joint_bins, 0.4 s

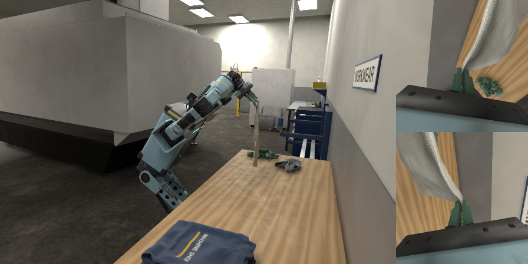R joints 160 24 -80 80 80 -95 -35, 585 -125 1321, 75 -1 -66, 66 1 75, 4. L joints 160 24 -80 82 81 -96 -33, 577 120 1323, 76 1 -65, -65 0 -76, 4. Torso joints 360. Base. Camera 667 -1750 1449, -26 94 -20, 96 27 2

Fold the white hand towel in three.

128 128 128 128 128 128 128 0 128 128 128 128 128 128 128 0 128 126 76 119
